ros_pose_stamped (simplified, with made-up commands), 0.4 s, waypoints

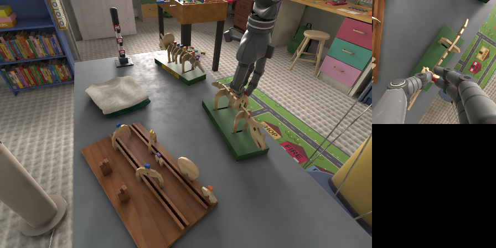R 634 -143 175, -3 -9 -100, -79 -61 8, 2, tips 0 -14 176, 15 8 177, -15 12 178. Camera 913 324 500, -17 -72 -67, -98 21 2
pose: {position: {x: 0.6339, y: -0.1434, z: 0.1747}, orientation: {x: 0.896, y: -0.440, z: 0.008, w: 0.048}}
gripper: {position: 0.0018}
thumb: {thumb_x: 0.0000, thumb_y: -0.0143, thumb_z: 0.1760}
index: {index_x: 0.0152, index_y: 0.0077, index_z: 0.1770}
middle: {middle_x: -0.0152, middle_y: 0.0123, middle_z: 0.1780}

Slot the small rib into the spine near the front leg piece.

pose: {position: {x: 0.6340, y: -0.1446, z: 0.1623}, orientation: {x: 0.893, y: -0.447, z: -0.003, w: 0.052}}
gripper: {position: 0.0000}
thumb: {thumb_x: 0.0000, thumb_y: -0.0105, thumb_z: 0.1743}
index: {index_x: 0.0152, index_y: 0.0081, index_z: 0.1770}
middle: {middle_x: -0.0152, middle_y: 0.0065, middle_z: 0.1761}
